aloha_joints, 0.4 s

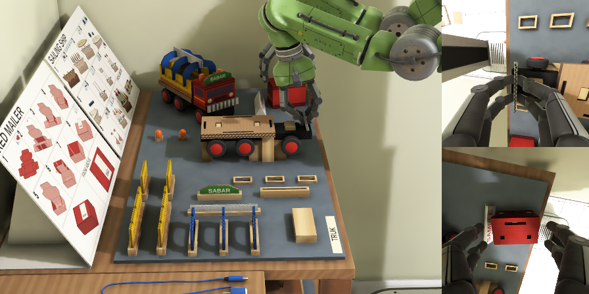R joints 17 -18 54 80 70 -159 -139, 432 -307 98, 0 0 -100, -98 -20 0, 106, tips 18 -61 146, 18 61 146, -18 61 146, -18 -60 146. L joints -27 -12 75 42 117 159 -40, 413 -3 112, -23 0 -97, 97 0 -23, 0, tips 18 7 146, 18 -8 146, -18 -8 146, -18 8 146. Torso joints 753. Base. Camera 577 1554 833, 2 -89 -46, -100 -1 -3
[-0.475, -0.204, 1.315, 0.724, 2.042, 2.778, -0.705, 0.00, 0.018, 0.007, 0.146, 0.018, -0.008, 0.146, -0.018, -0.008, 0.146, -0.018, 0.008, 0.146, 0.302, -0.307, 0.941, 1.404, 1.220, -2.777, -2.424, 0.84, 0.018, -0.061, 0.146, 0.018, 0.061, 0.146, -0.018, 0.061, 0.146, -0.018, -0.060, 0.146, 0.753, 0.000, 0.000, 0.000]

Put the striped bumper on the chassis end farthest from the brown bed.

[-0.473, -0.207, 1.333, 0.689, 2.125, 2.680, -0.625, 0.00, 0.018, -0.007, 0.139, 0.018, 0.014, 0.134, -0.018, 0.013, 0.135, -0.018, -0.013, 0.135, 0.302, -0.294, 0.911, 1.422, 1.220, -2.776, -2.424, 0.84, 0.018, -0.061, 0.146, 0.018, 0.061, 0.146, -0.018, 0.061, 0.146, -0.018, -0.060, 0.146, 0.756, 0.000, 0.000, 0.000]
